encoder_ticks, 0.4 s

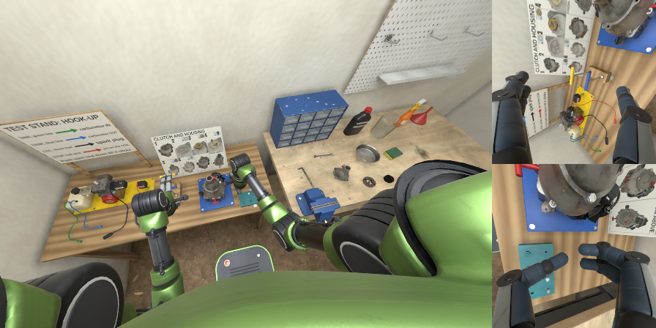R joints -20 8 86 11 -110 9, 507 -31 979, 36 22 -91, 91 14 39, 14, tips 0 -16 129, 12 14 130, -12 15 131. L joints 4 -18 136 0 -108 0, 446 247 1147, 76 5 -64, -64 -4 -77, 126, tips 0 75 145, 12 -74 147, -12 -74 147. Torso joints 842. Base. Head -12 58. Camera 99 -14 1834, 52 -11 -85, -21 -98 0
1818,2145,3029,2173,799,2150,14,0,-16,129,12,14,130,-12,15,131,2097,1846,3598,2049,814,2045,126,0,75,145,12,-74,147,-12,-74,147,842,0,0,2048,1912,2709

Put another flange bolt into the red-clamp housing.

1771,2118,2967,1802,880,1696,14,0,-16,129,12,15,130,-12,15,131,2096,1846,3598,2049,814,2045,126,0,75,145,12,-74,147,-12,-74,147,842,0,0,2048,1912,2709
